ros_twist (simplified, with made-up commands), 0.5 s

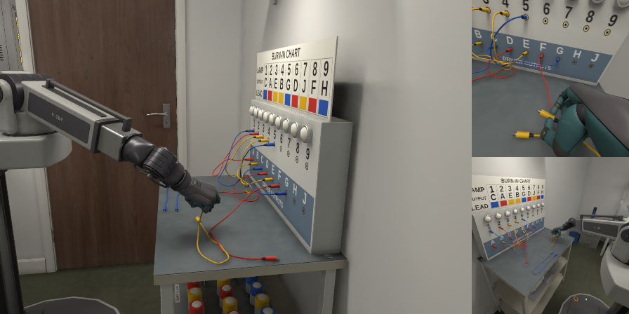R 570 -261 66, 11 46 -88, 97 -23 0, 0, tips 19 38 104, 19 57 103, 7 32 70, -8 29 64, -17 31 56. Base. Camera 398 -1246 469, 26 94 -23, 97 -26 2

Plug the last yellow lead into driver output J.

twist: {linear: {x: 0.151, y: -0.129, z: 0.025}, angular: {x: 0.07, y: -0.04, z: -1.17}}
gripper: {position: 0.000}
thumb: {thumb_x: 0.001, thumb_y: 0.011, thumb_z: -0.011}
index: {index_x: 0.001, index_y: -0.008, index_z: -0.009}
middle: {middle_x: 0.000, middle_y: 0.000, middle_z: 0.000}
ring: {ring_x: 0.000, ring_y: 0.000, ring_z: 0.000}
little: {little_x: 0.000, little_y: 0.000, little_z: 0.000}
cmd_vel: {linear: {x: 0.000, y: 0.000}, angular: {z: 0.000}}
